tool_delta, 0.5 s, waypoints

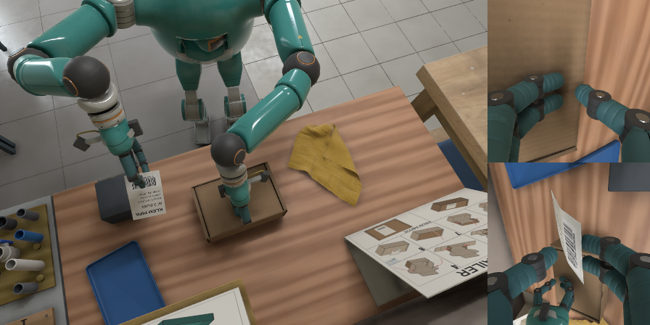R -223 622 205, 18 86 -48, -29 51 81, 21, tips 0 -19 146, 12 18 147, -12 19 147. L 7 763 148, 14 91 -38, 31 -41 -86, 10, tips 0 15 145, 12 -13 146, -12 -13 146. Base. Camera 1646, 1 93 36, 100 -1 0

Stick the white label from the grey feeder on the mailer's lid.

R501500501500500500485t500510500i500489500m500500500 L517513458501489517502t500500501i500497501m500497501 B500500500
